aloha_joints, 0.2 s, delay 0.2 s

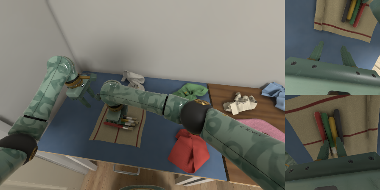R joints 61 -12 -81 59 85 -102 22, 431 110 815, 0 1 -100, 98 -19 0, 21. L joints 38 23 -18 84 94 -136 -30, 506 255 866, -3 -21 -98, -99 16 0, 50. Torso joints 354. Base. Head 0 52. Camera 136 0 1383, 62 0 -79, 0 -100 0
[0.668, 0.398, -0.310, 1.461, 1.638, -2.374, -0.517, 0.45, 1.073, -0.205, -1.420, 1.022, 1.478, -1.780, 0.381, 0.19, 0.354, 0.000, 0.000, 0.000, 0.002, 0.907]

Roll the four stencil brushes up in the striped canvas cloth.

[0.668, 0.398, -0.310, 1.461, 1.638, -2.374, -0.517, 0.45, 1.098, -0.198, -1.410, 1.064, 1.522, -1.841, 0.430, 0.19, 0.354, 0.000, 0.000, 0.000, 0.002, 0.908]
